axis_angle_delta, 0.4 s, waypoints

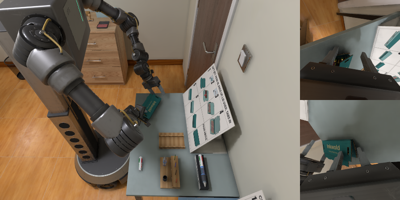R 369 -116 37, 33 52 -79, -42 -66 -62, 43. L 480 43 38, 47 -33 -82, 71 -42 57, 70. Camera 374 -772 923, 4 66 -75, 99 -10 -3

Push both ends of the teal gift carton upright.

right position: 0.2 0.2 0.0; rotation: 0.82 -0.57 0.00 3.9; gripper: 3.2
left position: -0.4 -0.7 0.0; rotation: 0.43 -0.90 -0.04 0.9
